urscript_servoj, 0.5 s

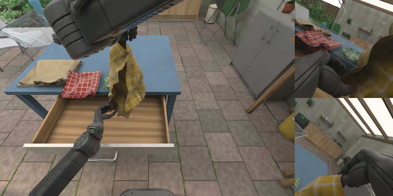R joints 145 -5 -117 102 74 -81 117, 508 73 1147, 54 -13 -83, 81 -19 56, 0, tips 12 32 105, 16 42 105, 4 41 106, -11 38 102, -24 40 92. L joints -11 33 -22 120 147 32 -47, 490 169 811, 68 -65 -34, -71 -69 -10, 26, tips 13 -19 104, 18 -58 105, 4 -58 105, -11 -59 102, -23 -62 92. Torso joints 657. Base. Head 0 50. Camera 129 2 1323, 64 0 -77, 0 -100 0
servoj([2.5362, -0.0882, -2.0333, 1.7764, 1.2898, -1.4110, 2.0461]) # right
rq_move(255) # right
set_thumb([0.012, 0.032, 0.105]) # right
set_index([0.016, 0.042, 0.105]) # right
set_middle([0.004, 0.041, 0.106]) # right
set_ring([-0.011, 0.038, 0.102]) # right
set_little([-0.024, 0.040, 0.092]) # right
servoj([-0.1906, 0.5812, -0.3885, 2.0911, 2.5681, 0.5552, -0.8214]) # left
rq_move(172) # left
set_thumb([0.013, -0.019, 0.104]) # left
set_index([0.018, -0.058, 0.105]) # left
set_middle([0.004, -0.058, 0.105]) # left
set_ring([-0.011, -0.059, 0.102]) # left
set_little([-0.023, -0.062, 0.092]) # left
set_torso([0.657])
set_base([0.000, 0.000, 0.0000])
set_head([-0.0002, 0.8713])

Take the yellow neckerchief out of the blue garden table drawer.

set_thumb([0.015, 0.052, 0.098]) # right
set_index([0.017, 0.031, 0.101]) # right
set_middle([0.004, 0.034, 0.103]) # right
set_ring([-0.011, 0.039, 0.102]) # right
set_little([-0.023, 0.041, 0.092]) # right
rq_move(221) # left
set_thumb([0.013, -0.026, 0.104]) # left
set_index([0.018, -0.048, 0.105]) # left
set_middle([0.004, -0.048, 0.105]) # left
set_ring([-0.011, -0.050, 0.102]) # left
set_little([-0.023, -0.054, 0.092]) # left
set_base([0.000, 0.000, -0.0001])
set_head([-0.0032, 0.8713])
